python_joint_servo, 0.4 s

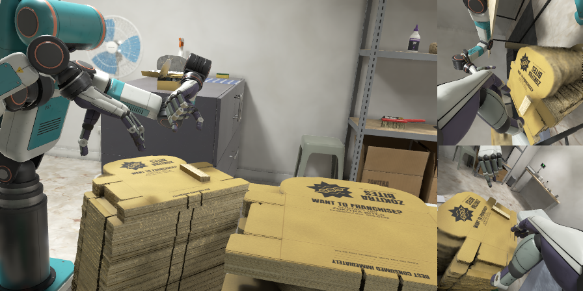R joints 18 78 30 130 94 -80 7, 462 -313 837, 6 4 -100, 86 51 7, 93, tips 15 -10 122, 21 104 119, 4 105 123, -12 106 119, -28 102 98. L joints 83 25 -43 105 95 -78 -78, 560 -54 838, 49 -47 -74, 69 72 0, 37, tips 15 -9 122, 15 -86 123, 6 -36 86, -9 -32 78, -18 -32 70. Torso joints 123. Camera 793 -1056 1064, -13 96 -26, 99 16 7
right.servo_j([0.313, 1.358, 0.520, 2.263, 1.647, -1.389, 0.128])
right.gripper.move(0.093)
right.move_thumb(0.015, -0.010, 0.122)
right.move_index(0.021, 0.104, 0.119)
right.move_middle(0.004, 0.105, 0.123)
right.move_ring(-0.012, 0.106, 0.119)
right.move_little(-0.028, 0.102, 0.098)
left.servo_j([1.456, 0.435, -0.756, 1.833, 1.666, -1.369, -1.365])
left.gripper.move(0.037)
left.move_thumb(0.015, -0.009, 0.122)
left.move_index(0.015, -0.086, 0.123)
left.move_middle(0.006, -0.036, 0.086)
left.move_ring(-0.009, -0.032, 0.078)
left.move_little(-0.018, -0.032, 0.070)
torso.move(0.123)

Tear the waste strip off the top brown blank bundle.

finish()
